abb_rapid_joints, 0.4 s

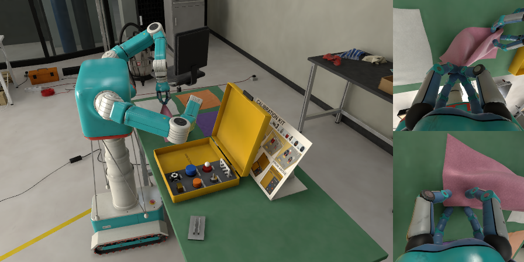R joints 68 44 -68 101 99 -82 -3, 383 -114 26, -32 23 -92, 36 93 10, 36, tips 0 -25 122, 25 0 122, 0 24 122, -25 0 122. L joints 112 42 -93 125 -79 57 63, 315 34 137, 2 -19 -98, 78 -61 13, 1, tips 0 6 120, 9 0 121, 0 -8 120, -4 0 119. Torso joints 385. Base. Camera 166 -1473 952, 18 81 -56, 97 -22 -1
T_ROB_R: MoveAbsJ [68.3,44.3,-68.1,101.2,98.9,-82.1,-2.9], vmax, fine, tool0;
T_ROB_R: g_MoveTo 36.5;
T_ROB_R: Set_thumb [0.0,-25.5,122.5];
T_ROB_R: Set_index [24.9,0.0,122.2];
T_ROB_R: Set_middle [0.0,24.4,122.3];
T_ROB_R: Set_ring [-24.6,0.0,122.5];
T_ROB_L: MoveAbsJ [112.3,42.5,-93.2,125.2,-78.9,56.7,62.9], vmax, fine, tool0;
T_ROB_L: g_MoveTo 0.5;
T_ROB_L: Set_thumb [0.0,6.4,120.2];
T_ROB_L: Set_index [9.1,0.0,120.7];
T_ROB_L: Set_middle [0.0,-7.5,120.3];
T_ROB_L: Set_ring [-3.9,0.0,118.7];
Set_torso [385.2];
Set_base [0.0,0.0,0.0];

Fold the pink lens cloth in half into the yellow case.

T_ROB_R: MoveAbsJ [68.0,44.5,-68.2,101.8,98.6,-81.8,-2.7], vmax, fine, tool0;
T_ROB_R: g_MoveTo 28.1;
T_ROB_R: Set_thumb [0.0,-20.3,123.2];
T_ROB_R: Set_index [20.3,0.0,122.8];
T_ROB_R: Set_middle [0.0,20.6,123.6];
T_ROB_R: Set_ring [-19.1,0.0,123.1];
T_ROB_L: g_MoveTo 0.0;
T_ROB_L: Set_thumb [0.0,-4.0,113.3];
T_ROB_L: Set_index [-9.8,0.0,108.3];
T_ROB_L: Set_middle [0.0,9.9,109.0];
T_ROB_L: Set_ring [10.6,0.0,108.3];
Set_base [-0.1,0.0,0.0];
